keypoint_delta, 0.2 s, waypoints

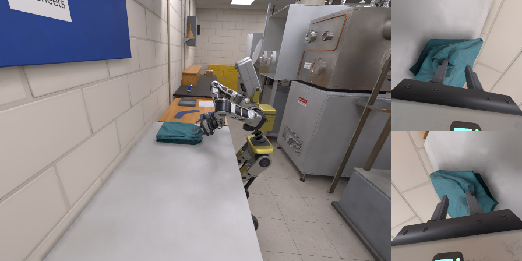R 44 574 1426, -85 53 3, 53 85 -5, 41. L 20 565 1223, -84 53 13, -53 -85 5, 41. Base. Camera 1501, 2 41 91, 100 -4 0

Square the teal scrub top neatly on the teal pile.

R501505500497496501502504500 L500505500 B500500500
